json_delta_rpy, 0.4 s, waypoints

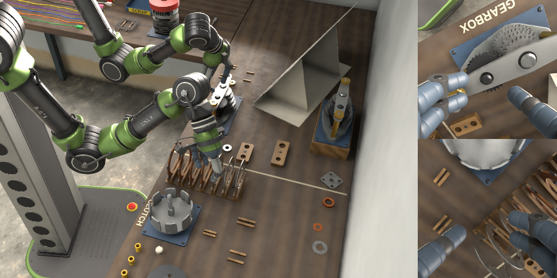R 532 -219 980, 0 0 -100, -58 81 0, 42, tips 0 -30 146, 12 29 146, -12 29 146. L 526 141 981, 0 0 -100, 71 71 0, 39, tips 0 29 146, 12 -27 146, -12 -27 146. Base. Camera 609 -948 1863, -7 69 -72, 100 9 -1

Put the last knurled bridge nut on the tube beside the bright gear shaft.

{"right": {"position": {"x": 0.0, "y": -0.2, "z": -0.4}, "thumb": {"thumb_x": 0.0, "thumb_y": 0.1, "thumb_z": 0.0}, "index": {"index_x": 0.0, "index_y": -0.2, "index_z": 0.0}, "middle": {"middle_x": 0.0, "middle_y": 0.8, "middle_z": 0.0}}, "left": {"position": {"x": 0.0, "y": -0.2, "z": -0.7}, "thumb": {"thumb_x": 0.0, "thumb_y": 0.1, "thumb_z": 0.0}, "index": {"index_x": 0.0, "index_y": 0.1, "index_z": -0.1}, "middle": {"middle_x": 0.0, "middle_y": -0.1, "middle_z": -0.1}}, "base": {"forward": -0.1, "left": 0.0, "turn_left": 0.0}}
